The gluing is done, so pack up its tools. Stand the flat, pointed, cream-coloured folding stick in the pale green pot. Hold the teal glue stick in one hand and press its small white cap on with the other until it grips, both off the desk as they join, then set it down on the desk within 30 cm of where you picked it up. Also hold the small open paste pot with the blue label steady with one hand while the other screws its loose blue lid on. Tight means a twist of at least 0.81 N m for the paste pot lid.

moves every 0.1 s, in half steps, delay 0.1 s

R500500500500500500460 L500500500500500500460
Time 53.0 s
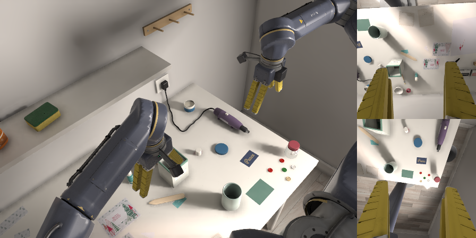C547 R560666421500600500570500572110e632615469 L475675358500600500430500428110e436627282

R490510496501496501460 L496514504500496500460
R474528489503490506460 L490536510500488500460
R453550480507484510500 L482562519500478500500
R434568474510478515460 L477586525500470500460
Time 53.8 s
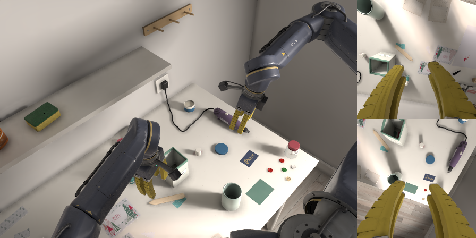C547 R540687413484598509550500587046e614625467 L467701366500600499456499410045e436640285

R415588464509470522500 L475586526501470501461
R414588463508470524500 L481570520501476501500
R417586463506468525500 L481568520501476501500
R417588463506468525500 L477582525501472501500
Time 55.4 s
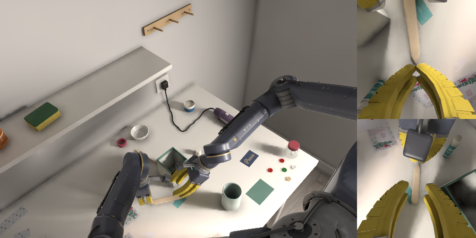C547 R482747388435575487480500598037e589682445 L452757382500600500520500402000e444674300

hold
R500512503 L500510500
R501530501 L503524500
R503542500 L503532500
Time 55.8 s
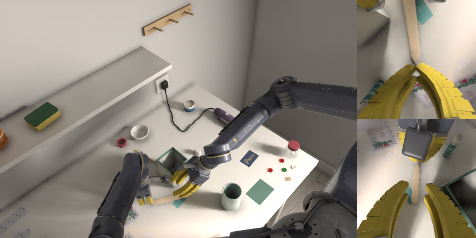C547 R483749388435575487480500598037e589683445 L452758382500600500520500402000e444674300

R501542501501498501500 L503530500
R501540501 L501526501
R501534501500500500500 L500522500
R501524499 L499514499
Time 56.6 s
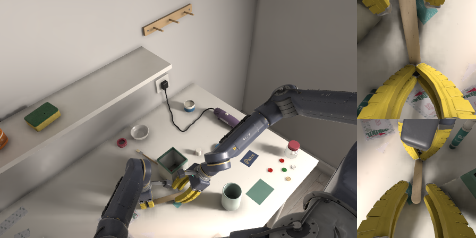C547 R483759388434574487480500598037e591690441 L452766382500600500520500402000e446678301

L500502500
L500504500
hold
L500504500
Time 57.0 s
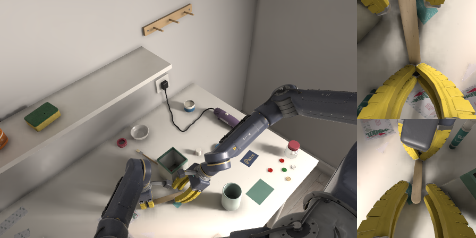C547 R483759388434574487480500598037e591690441 L452766382500600500520500402000e446678301

hold
hold
R499504501
R497506503500500500481
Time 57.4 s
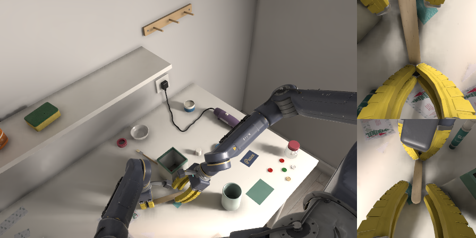C547 R483759388434574487480500598037e591690441 L452766382501600500520500402000e446679301

hold
hold
hold
hold
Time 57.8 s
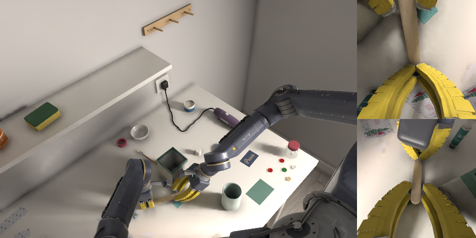C547 R483760388434574487480500598023e590690441 L452766382501600500520500402000e446679301

hold
hold
R500500500500500500494
hold
hold
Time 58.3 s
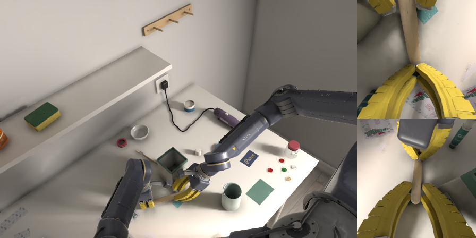C547 R483760388435574487480500598022e590690441 L452766382501600500520500402000e446679301

hold
hold
hold
hold
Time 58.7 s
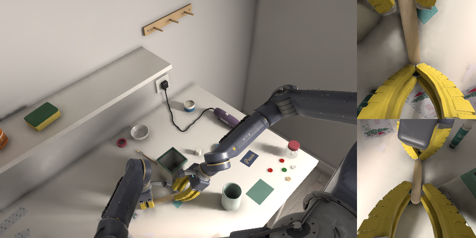C547 R483760388435574487480500598022e590690441 L452766382501600500520500402000e446679301

L491482497
L484460496500498500540
L479450499504490493540
R500496500 L480458503507480484540
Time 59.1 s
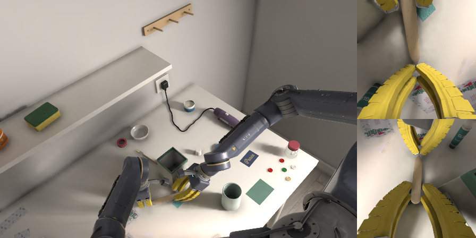C547 R483760388434574487480500598022e590690441 L450761382501600500521500402000e445676300

R500476500 L483476509512468476540
R500452500500502500500 L489490512515460470540e509526467
R501424499497508494500 L491500513516456468540
R504406498497518489500 L489500514519454468528
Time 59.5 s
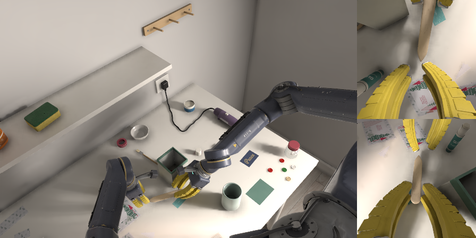C547 R483753388435575487481500598022e590687443 L447756384518598511545502410033e444677294

R507396498495530479500 L488498516522454468500
R508394497492540473500e446418505 L488498513525454471500
R510392498491548469500e440410496 L488500516528454476500
R513390498491550469500e436402489 L489500514530454479500
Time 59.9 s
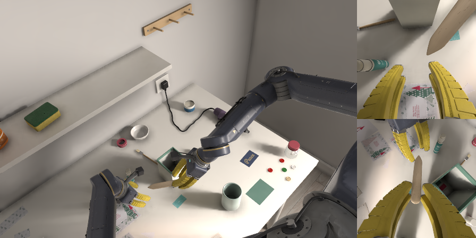C547 R484731388445583498505506600022e583672446 L445756387531589535572502431055e447684286

R511390497492550468500e436396484 L488498516533454479500
R511390497490552466500e440398476 L488498516533454479500
R514388497490552466500e445400473 L488498516535454483500
R518390495489552468500e454404473 L488498516536454488500
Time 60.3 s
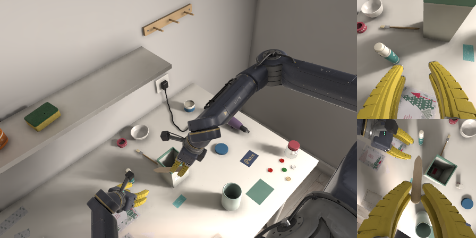C547 R487708388466594508543507590022e571651444 L442755390527573563591502459055e453692275

R528404491488552469500e468422478 L488498516538454492500
R542422485485552472500e484448488 L488498516537454496500
R567450478479550475500e506486505 L488496516537456499500
R587474472475550480500e525522523 L486496515537456499500
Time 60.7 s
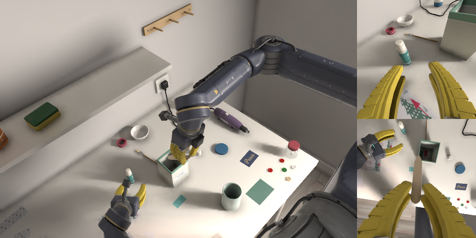C547 R495689385489599507574503568022e564636440 L439755393506553585600502492055e464704265

R601490469473552482500e541552533 L491498513533462500500
R605500464471552484500e548572534 L493498510527468501500
R601510466471552484500e553590531 L496498507520476502500
R592522469470550485500 L499500507513484501500
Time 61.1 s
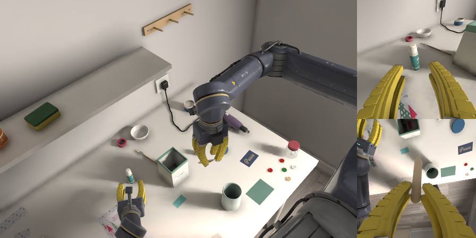C547 R515687379499599489593504535022e572644446 L436754395483534593598500518055e477716262

R577542474469550490500 L499500504507492501500
R559562478469548493500
R539570485474542495500
R525566491480534498500e569610488
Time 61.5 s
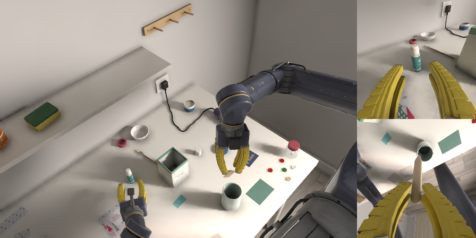C547 R530697374498595468600502500022e586669450 L436754396478529593597500523055e483721263

R517552494484526499500
R510536495489518500500
R504518498
hold
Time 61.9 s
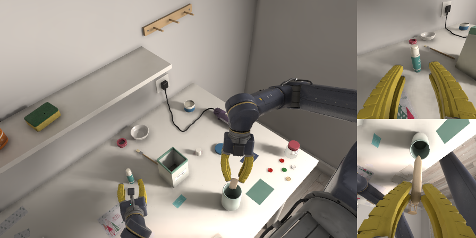C547 R533707372492591459598500483022e598687447 L436754396478529593597500523055e483721263

hold
hold
R502518504
R502538510
R502560516
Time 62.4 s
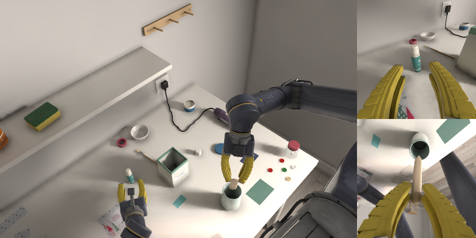C547 R534708373492591459599500483022e600688447 L436754396478529593597500523055e483721263

R502574518497502500500e542542490
R503574517e544542489
R503566517e536532490
R503552514e525522494
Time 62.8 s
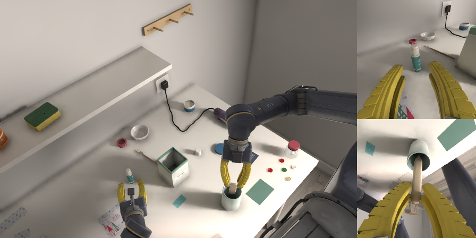C547 R534723376492590458598500482022e608696445 L436754396478529593597500523055e483721263

R503540511
R502532510500500500500
R499528507500500500524
R502518504
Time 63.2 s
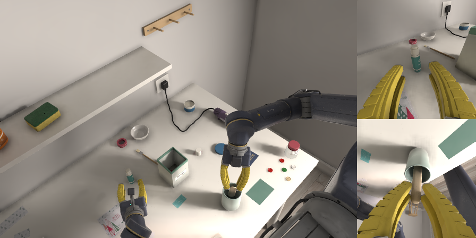C547 R534732379492590458598500482022e612700444 L436754396478529593597500523055e483721263

hold
hold
hold
hold
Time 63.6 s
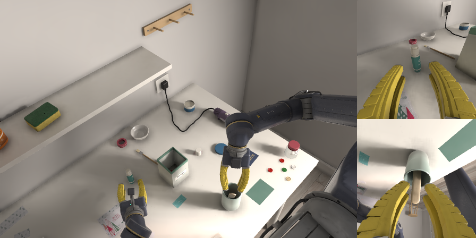C547 R535734379492590458598500482039e613701444 L436754396478529593597500523055e483721263

hold
hold
R500476506
R500450511
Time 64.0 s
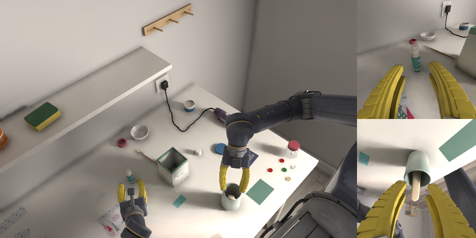C547 R535734379492590458598500482047e613701444 L436754396478529593597500523055e483721263

R497428527503496500500
R490428546506488500500e476438535
R475470570513476498500e470434532
R460522586518466498500
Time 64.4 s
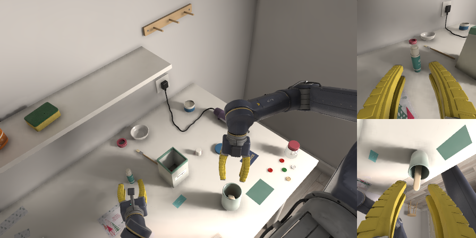C547 R534721385493591460599501486047e610691450 L436754396478529593597500523055e483721263

R452550595520462499500
R453554593520462502500
R463546580517468502500e470466505
R470536565516474504500e476478499
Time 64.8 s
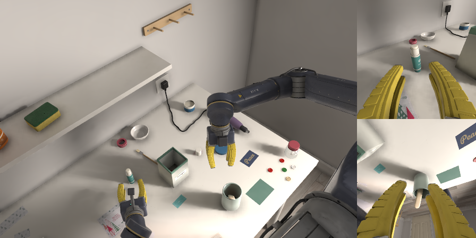C547 R525729404503596471599501512047e603678454 L436754396478529593597500523055e484721263

R471534558516476504500
R468536560514476505500
R464544573516472507500
R457550586519466509500
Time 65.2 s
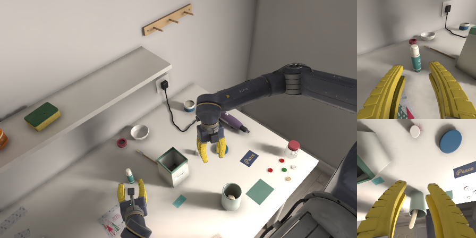C547 R518737417505598482595500531047e597674454 L436754396478529593597500523055e484721263

R456550588519464509500e473496488
R459546582517466508500e475504485
R468538563514474508500
R477526542510482507500
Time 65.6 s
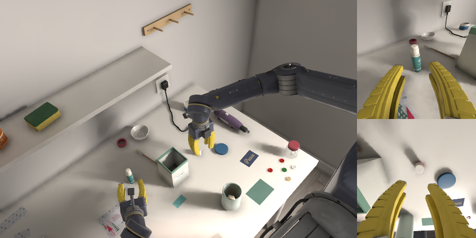C547 R509747435503600495585500553047e592672451 L436754396478529593597500523055e484721263

R488512522507492504500
R496504507
hold
hold
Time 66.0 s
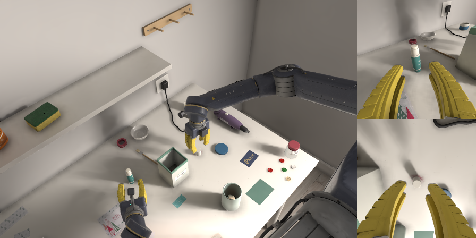C547 R506750441500600500580500560047e590672450 L436754396478529593597500523055e483721263

R500518500 L495506520
R500536500 L490512540
R500546500 L487514551
R501544499 L487516551
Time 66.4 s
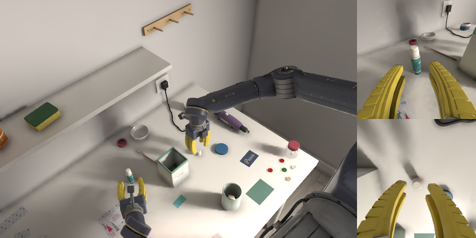C547 R506754441500600500580500560047e590675449 L435755400478529593597500523055e482722268

R503538500 L489514544
R501532501 L491512533
R500518500 L495506517
hold
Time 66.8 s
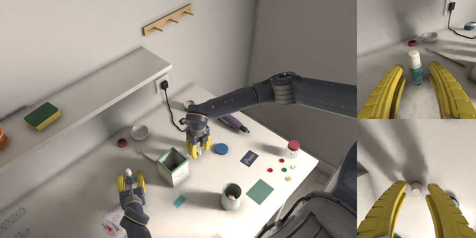C547 R507762441500600500580500560047e589679447 L433758409478529593597500523055e480722277

hold
R500498500500500500460 L499502499500500500460
R500500500500500500460 L500502500500500500460
R500500500500500500460 L500500500500500500460
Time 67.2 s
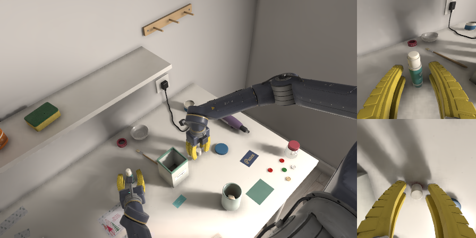C547 R506763441500600500580500560047e589679446 L433759410478529593597500523055e480722278

hold
L500500500500500500460
R500500500500500500460 L500500500500500500460
L500500500500500500469
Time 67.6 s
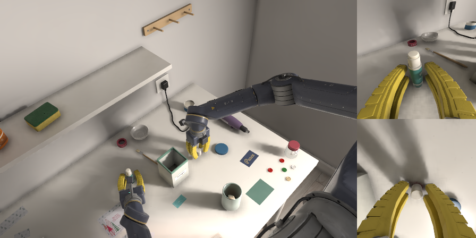C547 R506763441500600500580500560029e589679446 L433759410478529593597500523031e480722278

hold
hold
R500500500
hold
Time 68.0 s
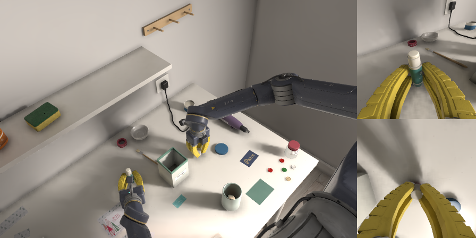C547 R506763441500600500580500560010e589679447 L433758410478529593597500523021e480722278

hold
R500476500 L501476501
R500446500500498500500 L503450500
R499412501e508454527 L507418501500504500500
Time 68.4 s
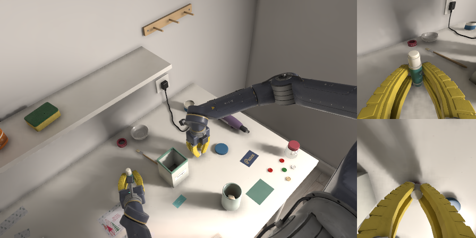C547 R507761441500600500580500560010e589678447 L433757410478529593597500523021e480722278

R500394500499496499500e508442529 L513398504501510499500
R500380500499494499500e504428531 L517382508500512500500
R500374500499492499500e501420528 L523380511500514500500
R500374500499492499500e499418524 L532382513500516500500
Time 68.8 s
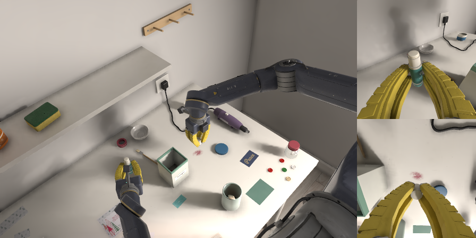C547 R506740441500600501578500562010e591666453 L435737411483530594598500518021e478720276

R500374500499494499500e498416520 L546390516501518499500
R499372501499494499500e499414516 L572412526503518500500
R499374501500494500500e498414511 L593438535501518501500
R499382499500492500500e496420507 L607468540500516500500
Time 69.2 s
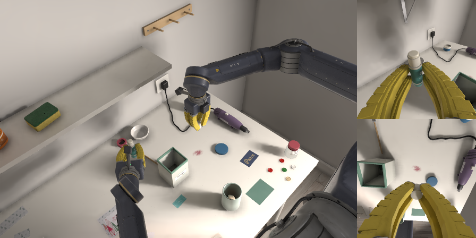C547 R507713441500600500575500566010e591649458 L445714415494529595600500506021e471714277

R496396496499494499500e492430500 L615488542500516500500
R478434485499494499500 L616500543501514499500
R460472473 L615504542501514499500
R449498466501496499500 L606516539500514500500
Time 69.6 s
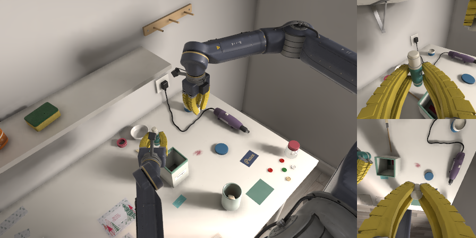C547 R505692440500600500572500570010e589634458 L469710423504529596600500496021e476719285

R449504463500496500500 L596528535500514500500
R451504465501496501500 L570534525500512500500
R458506472500496503500 L546532516500508500500
R475514482 L521520506
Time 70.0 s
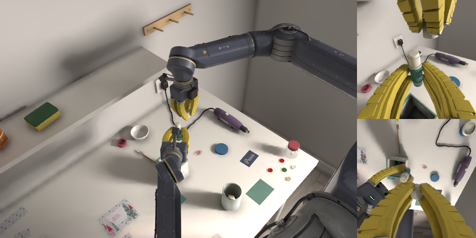C547 R494692433501600500570500572010e578633451 L488715431513529595599500486021e483725293

R493524493500500500500
R500526500e499524499
R500524500
hold
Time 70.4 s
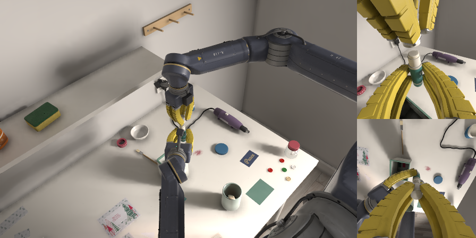C547 R491696430500600500569500572010e575636449 L491718432515529595599500485021e484726293

R500504500
hold
hold
R500506500499500501500
R500512500499500504500
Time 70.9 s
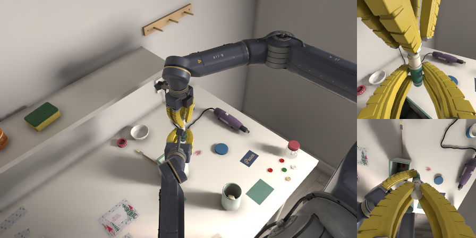C547 R491698430500600500569500572010e575638449 L491718432515529595599500485021e484725293

R500514500
R500512500499502501500
R500510500500506500500
R500510500500512500500
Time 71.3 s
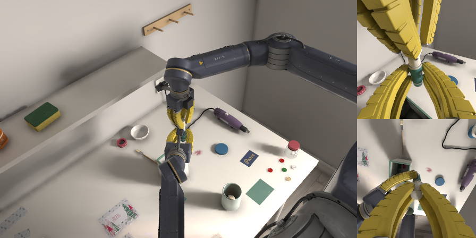C547 R491700430498600499569502572010e576640450 L491718432514529595599500485021e484725293

R500508500500514500500
R500508500500516500500
R500508500500514500500
R500510500500510500500
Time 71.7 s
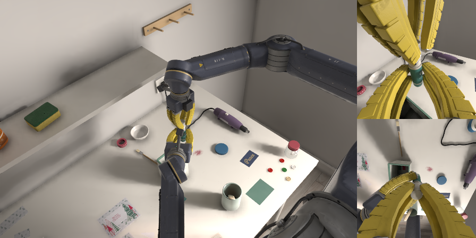C547 R491702430498600499576502565010e576642449 L491718432515529595599500485021e484725293

R500512500
R500514500
R500510500
hold
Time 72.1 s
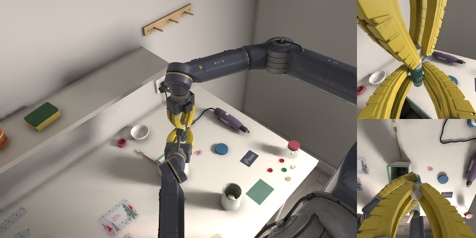C547 R491704430498600499579502561010e576644449 L491718432515529595599500485021e484726293

hold
R500512500
R500526500
R500534500
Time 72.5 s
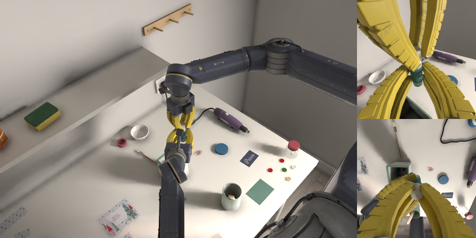C547 R491706430498600499579502561010e576644449 L491718432515530594599500485021e484726293

R501538499
R501540499
R503540500
R503540500e500532494
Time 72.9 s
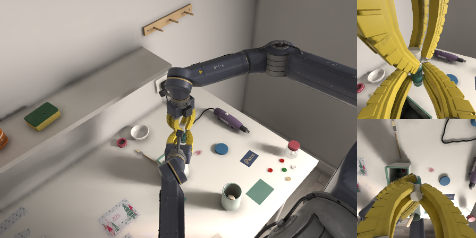C547 R491709430498600500579502561010e576646449 L491720431515531594599499485020e485726293

R503540500
hold
hold
R503518500
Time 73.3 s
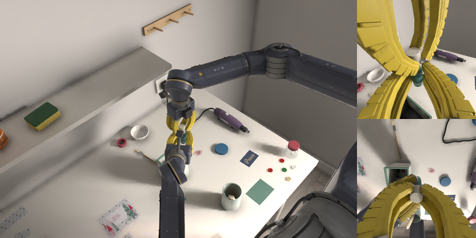C547 R491711430498600500579502561010e576649449 L491721431515531594599499485020e485726293

R503504500
R503494500
R503488500
R503490500
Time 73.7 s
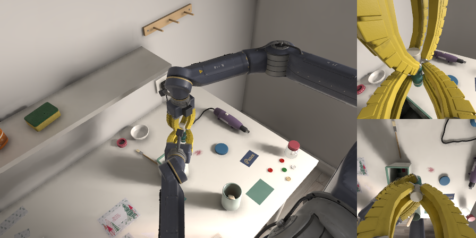C547 R491707430498600499579502561010e576646449 L491718432514529594599500485020e485726293

R503490500
R500490500
R500490500
hold
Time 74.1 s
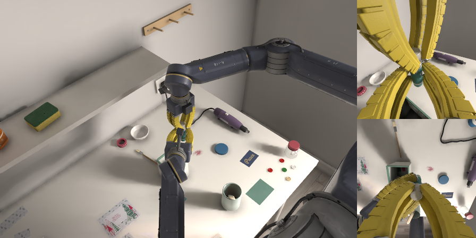C547 R491705430498600499579502561009e576644449 L491717432514529595599500485020e484725293

hold
hold
R501496501500500500539
hold
hold
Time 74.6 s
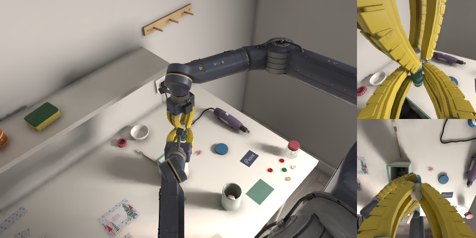C547 R491705430499600499579502561009e576644449 L491717432514529595599501485021e484725293

R500498500
hold
hold
hold
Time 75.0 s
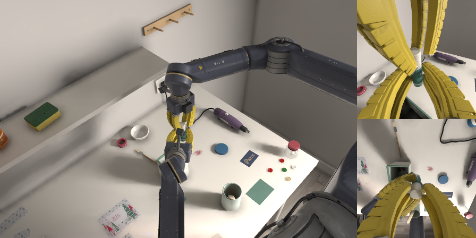C547 R491704430498600499579502561033e576643449 L491717432514529595599500485021e484725293

hold
R500488500
R500464503
R502464524503500503531
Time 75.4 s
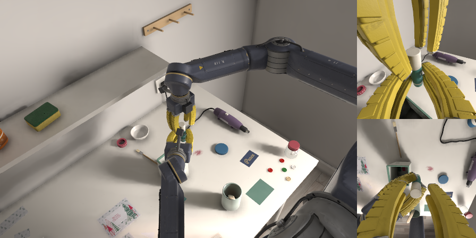C547 R491704430499600499579502561047e576643449 L491718432514529595599500485021e484725293

R506494561510500507500e525498518
R509532590513502509500e536524523 L491492497
R510556603516502512500e539538523 L476478491500496500500
R511570609517502511500e539544520 L450460483503492500500
